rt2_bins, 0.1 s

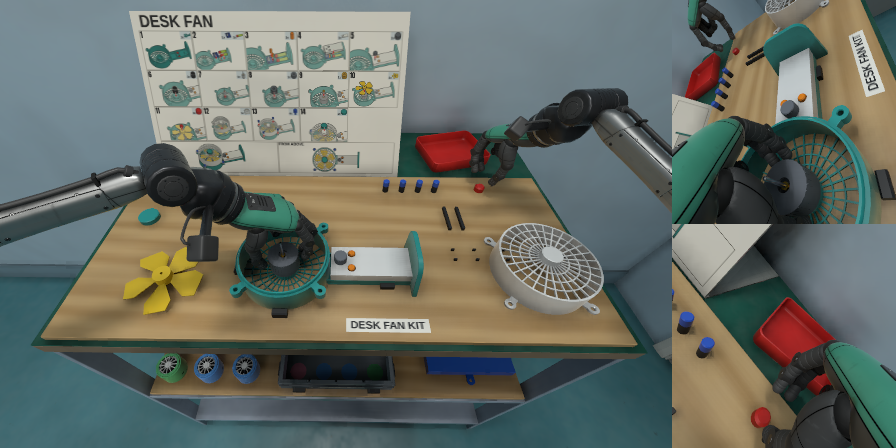R 655 -317 60, -1 0 -100, 94 33 0, 32, tips 15 24 125, 24 70 125, 6 71 125, -10 40 66, -21 39 59. L 442 89 56, 0 0 -100, -38 92 0, 56, tips 15 -11 125, 24 -82 126, 6 -82 125, -10 -40 66, -21 -40 59. Base. Head 0 40. Camera 149 0 470, 66 0 -75, 0 -100 0

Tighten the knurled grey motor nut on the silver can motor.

0 128 128 128 128 128 128 171 128 128 128 128 128 128 128 128 128 128 128 128 128 128 128 128 127 128 127 130 158 106 128 128 128 128 128 128 128 128 128 128 128 128 128 128 128 128 128 128 128 128
